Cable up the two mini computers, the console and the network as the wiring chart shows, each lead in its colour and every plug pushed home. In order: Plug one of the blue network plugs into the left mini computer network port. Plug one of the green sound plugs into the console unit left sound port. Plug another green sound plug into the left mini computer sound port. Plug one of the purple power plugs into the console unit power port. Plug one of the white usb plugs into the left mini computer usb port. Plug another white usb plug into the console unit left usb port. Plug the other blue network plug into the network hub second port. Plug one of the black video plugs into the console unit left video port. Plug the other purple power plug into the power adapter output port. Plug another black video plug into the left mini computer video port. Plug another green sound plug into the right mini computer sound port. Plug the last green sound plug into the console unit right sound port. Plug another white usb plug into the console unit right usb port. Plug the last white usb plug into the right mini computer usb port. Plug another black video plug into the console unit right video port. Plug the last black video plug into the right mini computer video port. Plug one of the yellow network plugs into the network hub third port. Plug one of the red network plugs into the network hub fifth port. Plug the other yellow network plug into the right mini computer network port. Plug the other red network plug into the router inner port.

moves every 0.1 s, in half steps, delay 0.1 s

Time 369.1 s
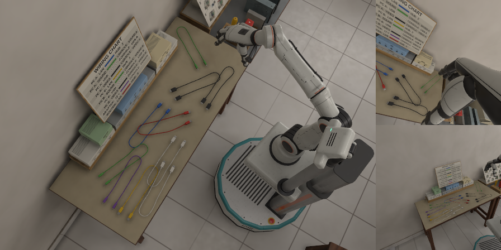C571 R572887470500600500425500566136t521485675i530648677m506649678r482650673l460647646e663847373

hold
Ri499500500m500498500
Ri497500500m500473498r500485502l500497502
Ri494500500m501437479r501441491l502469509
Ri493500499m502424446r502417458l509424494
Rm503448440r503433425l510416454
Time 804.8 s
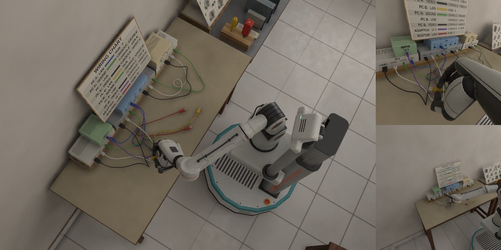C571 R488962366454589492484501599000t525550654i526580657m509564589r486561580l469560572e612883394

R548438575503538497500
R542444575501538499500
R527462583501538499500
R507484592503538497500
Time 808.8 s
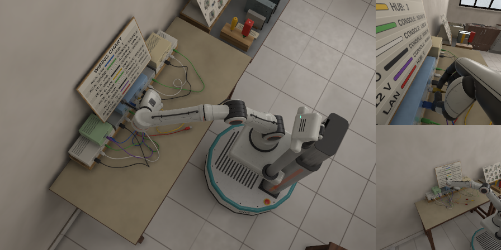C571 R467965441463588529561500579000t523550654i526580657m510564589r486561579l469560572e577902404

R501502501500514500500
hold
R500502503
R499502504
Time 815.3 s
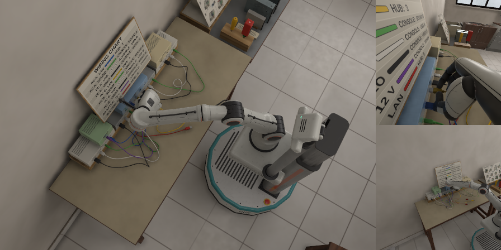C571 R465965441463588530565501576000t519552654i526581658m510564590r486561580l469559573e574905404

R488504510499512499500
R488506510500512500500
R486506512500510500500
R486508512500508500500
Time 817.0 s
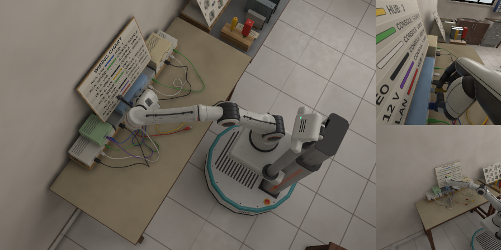C571 R464965442464588531569503572000t518553653i526581658m510564589r486561580l469559572e570908405

R507516507493492504500t508520491i504479487
R504514504490498505500t507520491
Rt506519491i504480488
Ri502481488
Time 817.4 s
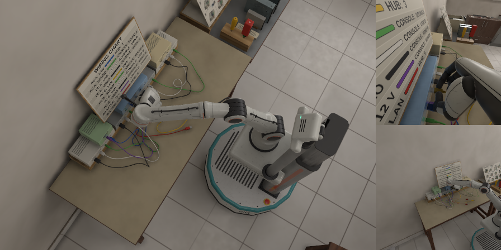C571 R464966442458588523563509577000t520551654i527580658m510564589r486561580l469559572e577902406

R502510504499502499500
Rt505518492i502482489
hold
Ri500482490
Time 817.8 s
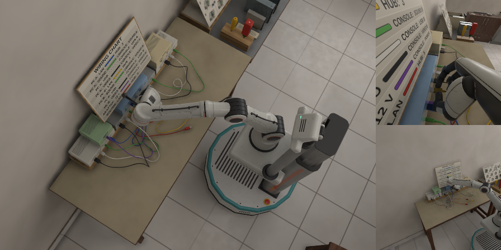C571 R465966442458588522563511577000t521551654i529579657m510564589r486561580l469559572e577902406

hold
hold
hold
hold
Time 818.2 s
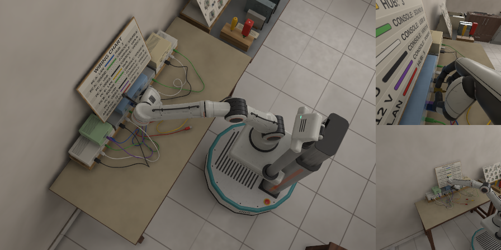C571 R465966442458588522563511577000t521551654i531579658m510564589r486561580l469559572e577901406

hold
R496508504t505524488i499479487
R490508507503502497500t507530483i501473482
R488508507503504497500i502472481
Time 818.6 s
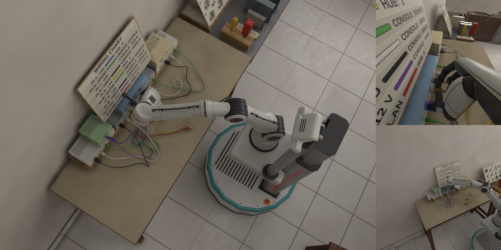C571 R465966442458588522563511577000t521551654i530579658m510564589r486561580l469559572e577902406

R488510507501508496500i505471479
R486510509501510496500
R485512510504510496500
R486512512504508496500
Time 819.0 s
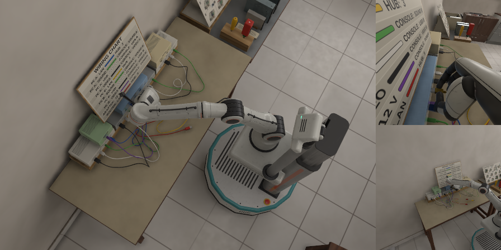C571 R464965442461589524567510574000t518552653i526580658m510564589r486561580l469559572e573906406

R486512512504508496500
R486514512504508496500
R486514512504506496500
R488514513504506496500
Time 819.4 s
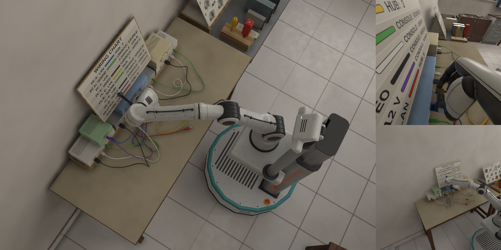C571 R463965442463589527571508570000t516553653i526581658m510564589r486561580l469559572e569910406

R488514513
R488516513507506496500
hold
R489516512504504496500
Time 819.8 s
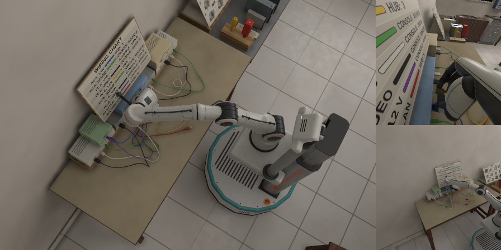C571 R463965443465589530573506569000t515553652i526581658m510564589r486561580l469559572e567912405

hold
hold
hold
R500512508501494501500t513526487i507471480
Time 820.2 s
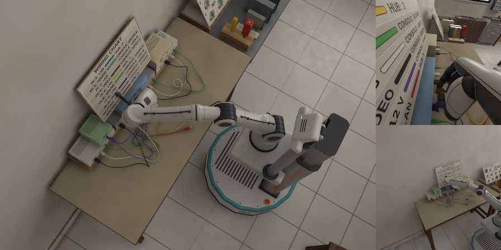C571 R463965443466589530573505568000t515553652i526581658m510564589r486561580l469559572e566913405

R502522513499486504500t512523489i506473482
R505526513496484504500t511522490i505476484
R505526513493486504500t511521491i505477486
R503526508492492503500t510521491i504479487
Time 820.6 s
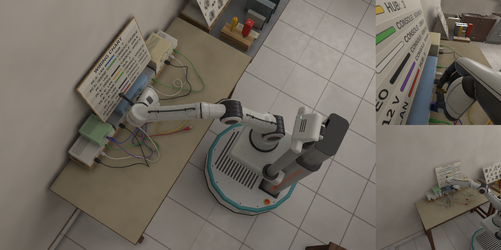C571 R463965443459588525567510574000t517551653i526580658m510564589r486561580l469559572e573905406

R500522508492498503500t509520491
Rt508520491i504480488
hold
Rt508519492i504481489
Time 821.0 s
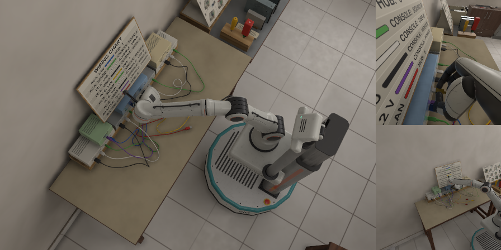C571 R463966443455587518563517576000t519550653i526579657m510564589r486561580l469559572e578901408

hold
Rt507519492
Ri504482489
hold
R495516509501504496500t509527487i506475483
R489516512500508494500t509530484i506472480
R485516513500510494500i507471480
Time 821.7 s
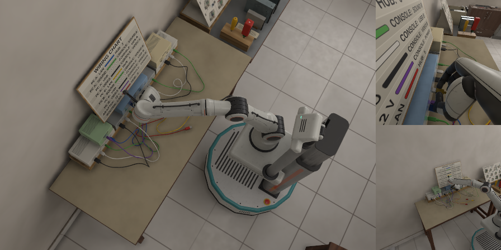C571 R463966443455587518564517575000t519551653i526579657m510564589r486561580l469559572e577901408

R482516513504512493500t510530484
R483518512505512491500
R486518512505510491500
R485518513508508491500
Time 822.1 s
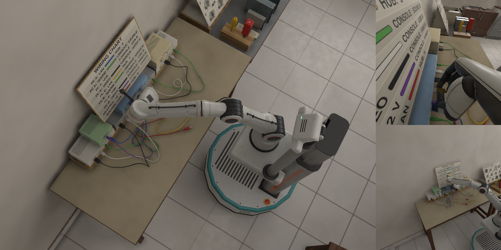C571 R463966443459589521569515571000t517552652i526579658m510564589r486561580l469559572e572907407

R486520512508508491500
R489522512510508493500
R489522512510506493500
R489524512511506491500
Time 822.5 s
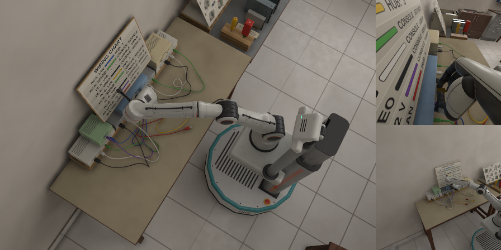C571 R462966444462589524572512569000t515553653i526580658m510564589r486561580l469559572e568911407

R488524513512506493500
R489524512512506493500
R489526512
R489526512511506491500
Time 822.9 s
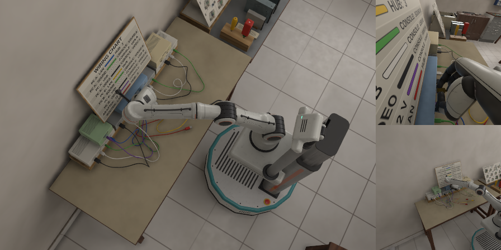C571 R461965444464589527573509568000t514554653i525580659m510564589r486561580l469559572e566914407

hold
hold
hold
hold
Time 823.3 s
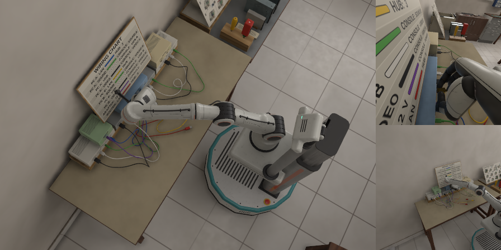C571 R461965444465589527573508568000t514554653i525581659m510564589r486561580l469559572e565915406

R497526509t511521489i506476484
R504528507t504507497i502491496
Rt500499500i500501500
R503528506
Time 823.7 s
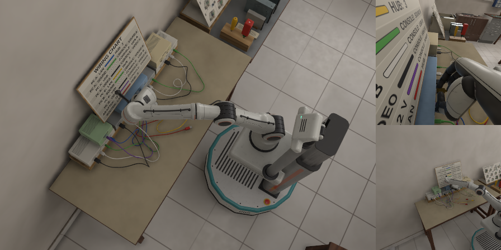C571 R462965444464589528573508568000t515553653i526580659m510564589r486561580l469559572e566913406

R506528503t500499500i500502500
R511528500507502496500t500498500i500502500
R516528498504494498500t501495501i499506499m500499503r500499502l500499502
R518530498501484501500t504491502i499507498m500499508r500498506l500500504
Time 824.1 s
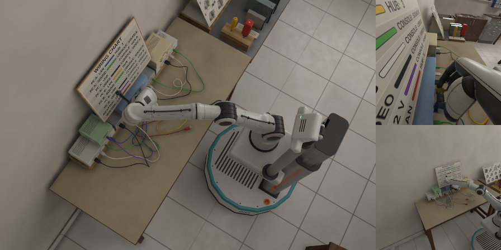C571 R463965444464589529573508568002t517550652i525584659m510564589r486561580l469559572e567912406

R523530496499480501500t504491502i499504498m500497510r500498505l500499505
R522528494497480503500t504493503i500501499m499499510r500498509l502496505
R515522492500486500500m499500507l502497505
R508516494503494497500i500499500m500500503r500499506l500500504
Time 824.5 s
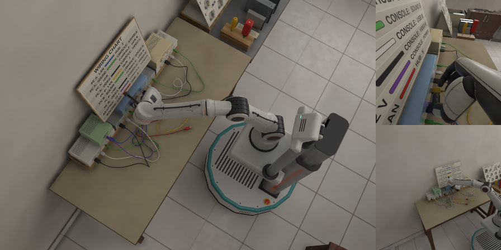C571 R466968443456587520562514577011t529542654i525589657m509561601r486558589l469556579e579900407

Rt495498502m500501503l500501504
Rt494498502r500500502l500500503
Rt493499502
Rt495500500i501494499m500500501r500500501l501499501
Rt496501500
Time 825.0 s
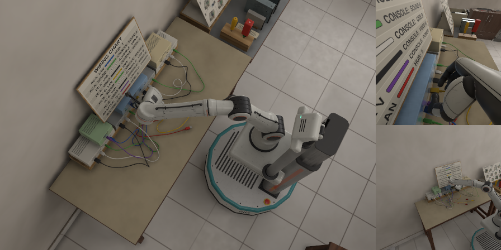C571 R466968443455587519561514578012t529543655i525589657m509562605r486557593l469556584e581898407

Rt496500500i501495500
Ri500495500
Ri500495500
Ri501495500
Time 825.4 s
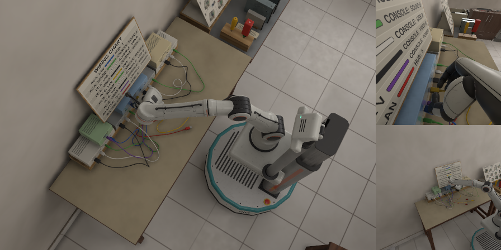C571 R466968442455587519561514578007t529544654i526582657m509562605r486557594l470555584e581898407

Ri501495500
Rt496503500i500499499
Rt496507498i500497497m500500498r500500497l500501498
Rt497510497i501494496m500499495r500500496l501500496
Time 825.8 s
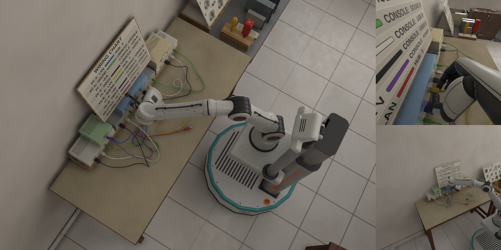C571 R466968442456587519561514578005t529544654i526578657m509562605r486557594l470555584e581898407

Rt497510497i501492496r500500496l501501496
Rt497510497i501491496m500500495r500500496l501501496
Rm500500495r500500496l501501496
Rr500501496
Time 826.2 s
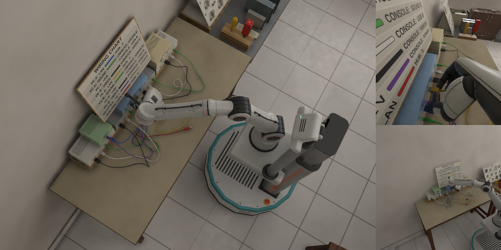C571 R466968442456588519561514578002t528546654i526578656m509561600r486557589l470556580e581898407

Rt498510497m500500496r500501496l500501497
Ri502492496m500500496r499501496l500501497
hold
Rm500501496r499501497l500501497
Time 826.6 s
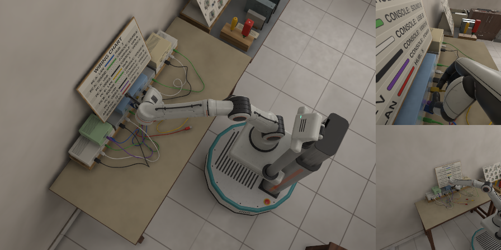C571 R466968442456588519561514578002t528546654i526578657m509561594r486558584l470558575e581898407

hold
R500514500t499517493i503485491m500502499r500502499l500501500
R496514504t500526487i504476484r500502500l500500501
R489514509503504497500t501530484i501473481m500501500r500502499
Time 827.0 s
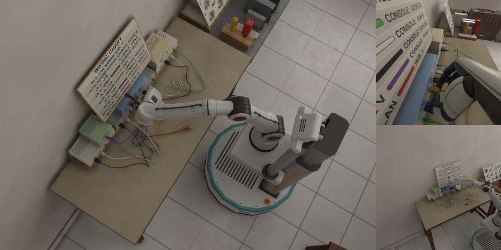C571 R466968442456588519561514578002t528547654i531577657m509563590r486559581l469559573e580899407

R483514512503510497500t503531484i499473481l500500499
R485518510504514496500t505530484m500500499
R486520509504514496500t506530485r500501499
R488520510503514494500
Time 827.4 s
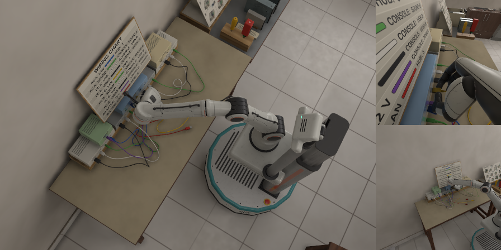C571 R465967443456587521565514575000t521549654i527577656m509564590r486560580l469559573e577901407

R486522512503514494500
R486522512503512494500
R486524512504512493500
R486524512505510494500
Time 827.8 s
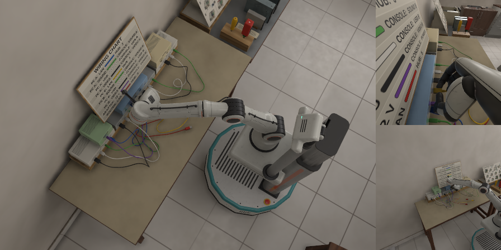C571 R464967443457587523570516570000t518550653i527577656m509563590r486561580l469559573e574905407

R489524512505508494500
hold
R489524512505506491500
hold
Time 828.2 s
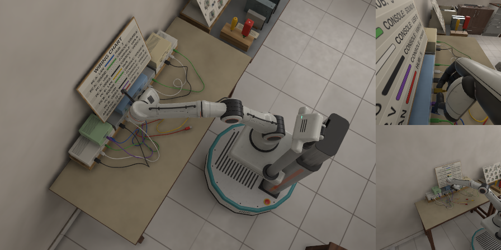C571 R464967443458587524572516568000t517550653i527577656m509563590r486561580l469559573e573906407

hold
hold
R489524512504502493500
R489524514501500490500
R491524513504498490500
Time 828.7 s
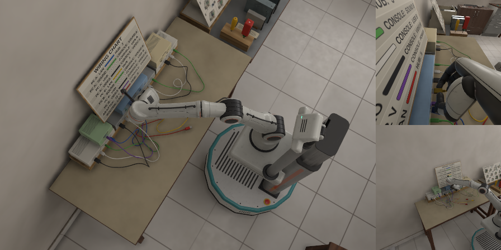C571 R464967443458587524572516568000t517550653i527577656m509563590r486561580l469559573e572906407

R492524514508496494500
R491526513513498498500
R491528513513504501500
R489528512511510500500
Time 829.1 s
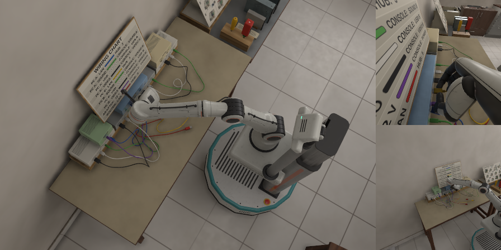C571 R463967443457587524569515570000t517550653i527577656m509563590r486561580l469559573e574904407

R488528510510514495500
R488526510505514491500t511529484i506472481m500501499
R486526512501510487500
R488526513500506486500
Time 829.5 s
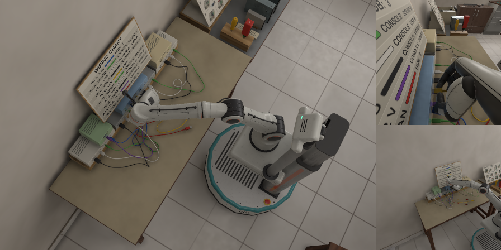C571 R463966443455585527573516567000t516550653i526577656m509564589r486561580l469559573e573905407

R488524513498502484500
R491524513500502486500
R492524512502500489500
R492524512507500493500
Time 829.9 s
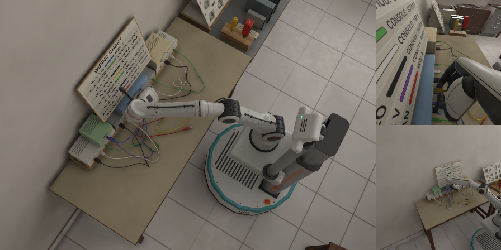C571 R463966443460589523573516566000t515551653i527577656m509564589r486561580l469559573e570909408

R492526512510504498500
R490526510510504498500
hold
hold
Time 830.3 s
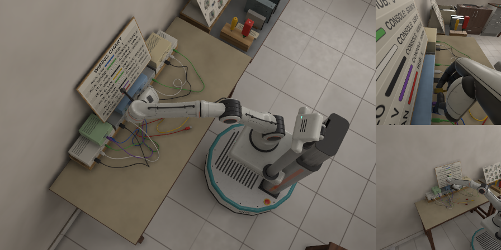C571 R463966443458588524573516567000t515551653i527577656m509564589r486561580l469559573e571907407

R491526513
R489526514504498493500
R488524516504494493500
R489524517503492491500
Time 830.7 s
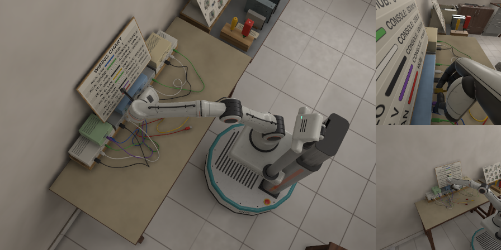C571 R463967443458588523571517568000t515551653i527577656m509564589r486561580l469559573e572907408

R489522517501492493500
R491522516501494493500
R491522516503496494500
hold
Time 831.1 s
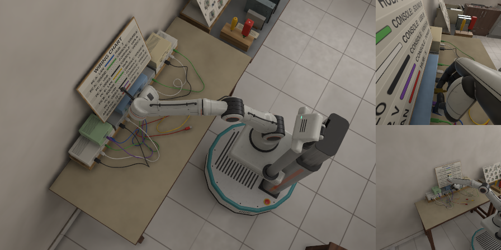C571 R462967444457589518567517572000t516550653i527576656m509564589r486561580l469559573e574905408

R489522514
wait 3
R493518513t507515494i503484492
R496516513t501500500i500499500
R498516511t500499500i500501500
